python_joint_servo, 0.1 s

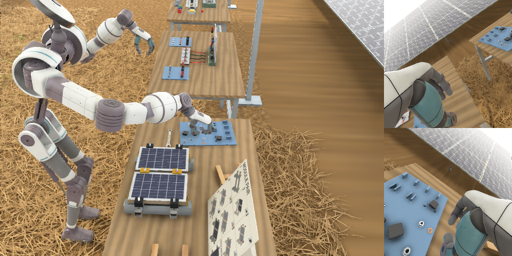R joints 105 38 -102 91 52 -55 66, 840 -125 88, 0 1 -100, 100 6 0, 10, tips 24 37 134, 26 80 135, 9 55 93. L joints 4 56 49 133 69 -97 14, 445 524 290, 0 1 -100, -100 0 0, 40, tips 21 -28 153, 33 -89 155, 9 -88 155. Torso joints 503. Base. Camera 807 -1739 1232, -1 83 -56, 100 3 2
right.servo_j([1.840, 0.665, -1.777, 1.595, 0.901, -0.961, 1.148])
right.gripper.move(0.010)
right.move_thumb(0.024, 0.037, 0.134)
right.move_index(0.026, 0.080, 0.135)
right.move_middle(0.009, 0.055, 0.093)
left.servo_j([0.064, 0.980, 0.855, 2.317, 1.208, -1.685, 0.253])
left.gripper.move(0.040)
left.move_thumb(0.021, -0.028, 0.153)
left.move_index(0.033, -0.089, 0.155)
left.move_middle(0.009, -0.088, 0.155)
torso.move(0.503)
base.move(0.000, 0.000, 0.000)

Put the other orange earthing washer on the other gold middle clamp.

right.servo_j([1.790, 0.585, -1.776, 1.522, 0.821, -1.016, 1.292])
right.move_thumb(0.024, 0.036, 0.134)
right.move_middle(0.009, 0.054, 0.092)
left.servo_j([0.061, 0.977, 0.854, 2.318, 1.207, -1.684, 0.252])
torso.move(0.504)
